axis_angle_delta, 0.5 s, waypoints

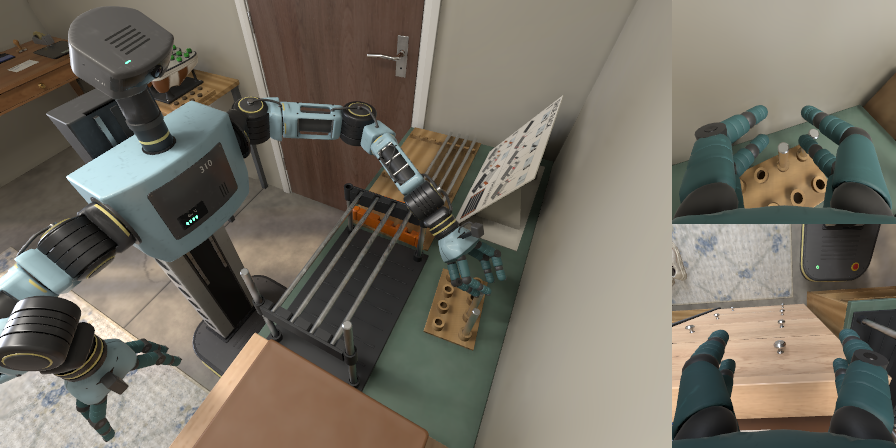R 302 -341 255, 0 0 -100, 0 100 0, 112, tips 19 -66 131, 19 66 131, -19 66 131, -19 -66 131. L 725 198 182, 83 -26 -49, -30 -96 0, 34, tips 19 25 131, 19 -25 131, -19 -25 131, -19 25 131. Base. Camera 707 -274 835, -41 52 -75, 83 55 -7

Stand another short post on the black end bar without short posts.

right position: 0.0 0.0 0.0; rotation: -0.41 -0.91 0.01 0.1; thumb: 0.0 0.0 0.0; index: 0.0 0.0 0.0; middle: 0.0 0.0 0.0; ring: 0.0 0.0 0.0
left position: 0.0 0.0 -3.6; gripper: 3.4; thumb: 0.0 0.0 0.0; index: 0.0 0.0 0.0; middle: 0.0 0.0 -0.1; ring: 0.0 0.0 0.0
base: 0.0 0.0 0.0
